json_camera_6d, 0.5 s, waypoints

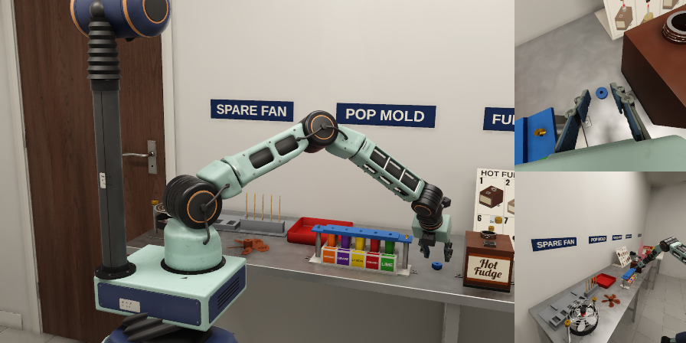R 541 246 1561, 34 61 72, 86 11 -50, 48. Base. Camera 615, 0 -98 -20
{"arm": {"position": [0.541, 0.246, 1.561], "rotation": [0.383, -0.786, 0.485, 0.859, 0.110, -0.500], "gripper": 0.048}, "base": [0.000, 0.000, 0.000]}

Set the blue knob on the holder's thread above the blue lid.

{"arm": {"position": [0.547, 0.272, 1.578], "rotation": [0.383, -0.786, 0.485, 0.859, 0.110, -0.500], "gripper": 0.048}, "base": [0.000, 0.000, 0.000]}
